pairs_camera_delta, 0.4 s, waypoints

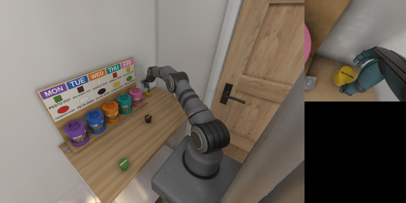R -40 -96 1081, 2 81 58, -35 -54 77, 60, tips 13 3 104, 18 76 106, 3 76 105. Base. Camera 1486, -2 -82 -58

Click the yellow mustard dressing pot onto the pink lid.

position x=-1 y=+17 z=+12 grip=-11 thumb thumb_x=+0 thumb_y=+6 thumb_z=+0 index index_x=+0 index_y=-5 index_z=+0 middle middle_x=+0 middle_y=-7 middle_z=+0 | base forward=+0 left=+0 turn_left=+0.0
